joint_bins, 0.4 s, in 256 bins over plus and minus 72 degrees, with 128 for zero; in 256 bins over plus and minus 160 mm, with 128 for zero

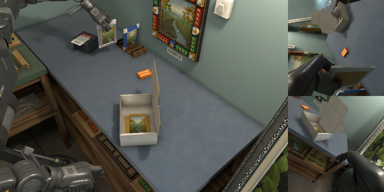R joints 20 109 -42 130 80 -18 13, 350 -355 153, 10 4 -99, 90 42 11, 96, tips 15 -12 123, 24 106 124, 6 106 125, -10 40 66, -22 39 59. L joints 76 93 -77 95 115 -46 -82, 456 513 205, 48 26 -84, -46 89 1, 4, tips 15 -33 124, 24 -52 126, 6 -52 125, -10 -43 56, -22 -42 51. Torso joints 305. Base. Camera 494 -769 928, 9 71 -70, 99 -13 0

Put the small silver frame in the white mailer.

128 128 128 128 128 128 128 255 128 128 128 128 128 128 128 128 128 128 128 128 128 128 128 124 116 131 137 144 137 126 0 128 128 128 128 128 128 128 128 128 128 128 128 128 128 128 128 128 128 128
